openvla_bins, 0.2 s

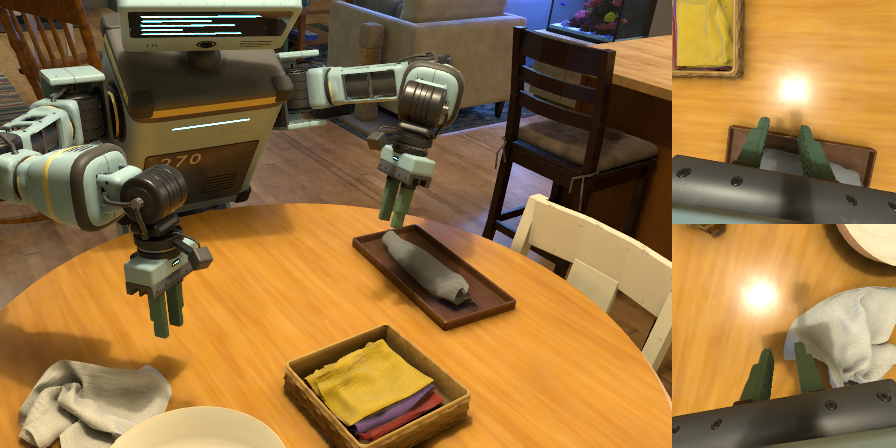R -253 150 1000, 0 92 38, -38 36 -85, 26. L 100 -12 1195, -24 94 23, -41 -31 86, 35. Base. Camera 717, 5 -88 -47

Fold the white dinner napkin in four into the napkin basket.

112 141 135 134 148 141 60 133 119 145 132 130 139 81 128 128 128
